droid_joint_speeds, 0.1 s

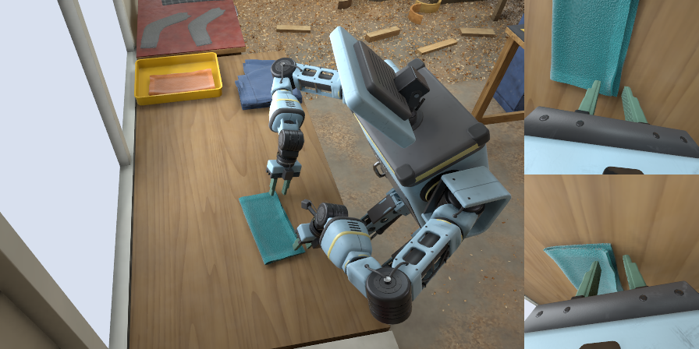R joints 109 53 -97 132 -118 68 -10, 425 -157 30, 26 23 -94, -96 -3 -27, 39. L joints 121 34 -110 129 -120 66 13, 420 78 29, 29 -20 -94, -96 -4 -29, 37. Torso joints 381. Base. Camera 754 733 1198, -19 -63 -75, -96 29 0

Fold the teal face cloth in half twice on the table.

[0.09, -0.06, -0.03, -0.15, 0.55, 0.05, -0.15, 0.63, -0.02, 0.02, 0.06, -0.11, 0.53, -0.08, -0.26, 0.65, 0.010, 0.000, 0.000, 0.00]
